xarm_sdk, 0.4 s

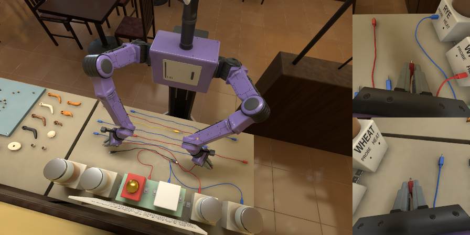R 510 -350 56, 28 -65 -71, -92 -39 0, 12. L 508 260 77, 23 67 -71, 94 -34 0, 12. Base. Camera 745 72 993, -47 -6 -88, -21 98 5
right.set_servo_cartesian([509.6, -350.3, 55.5, 179.8, -45.0, -66.8])
right.set_gripper_position(107)
left.set_servo_cartesian([508.0, 259.5, 76.6, -179.7, -45.0, 70.2])
left.set_gripper_position(108)
base.move(0.0, 0.0, 0.0)

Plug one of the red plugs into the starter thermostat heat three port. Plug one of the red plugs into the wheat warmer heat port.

right.set_servo_cartesian([539.4, -388.4, 61.6, 180.2, -45.0, -48.0])
right.set_gripper_position(0)
left.set_servo_cartesian([539.3, 161.8, 109.9, -180.1, -45.0, 49.9])
left.set_gripper_position(0)
base.move(0.2, 0.0, 0.0)
